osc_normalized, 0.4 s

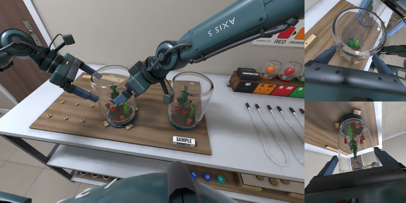R 437 151 1010, 20 65 -73, -96 29 0, 110. L 434 265 1012, 24 -64 -73, -94 -33 -2, 110. Base. Head 10 45. Camera 110 14 1295, 70 12 -70, 17 -99 0

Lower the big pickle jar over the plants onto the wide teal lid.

[0.004, -0.005, -0.052, 0.000, 0.000, 0.000, -1.00, 0.002, 0.001, -0.057, 0.000, 0.000, 0.000, -1.00, 0.000, 0.000, 0.000, 0.000, 0.000]
